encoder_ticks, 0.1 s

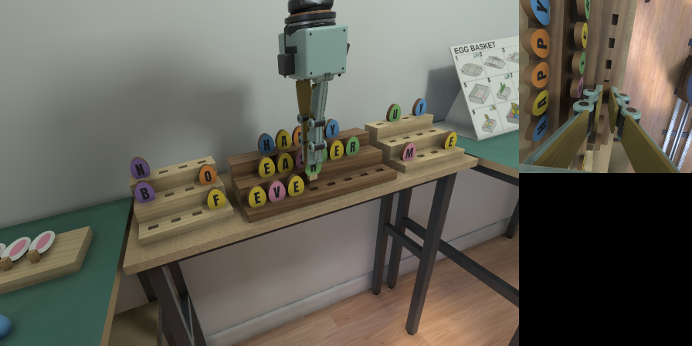R joints 2 45 97 1 38 88, 847 -23 916, 0 1 -100, -100 0 0, 10. Torso joints 143. Base. Camera 370 234 1144, 86 -24 -44, -32 -94 -11
2069,2562,3150,2059,2481,3045,10,143,0,0,2048

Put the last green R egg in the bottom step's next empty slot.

2068,2573,3155,2050,2462,3053,0,143,0,0,2048
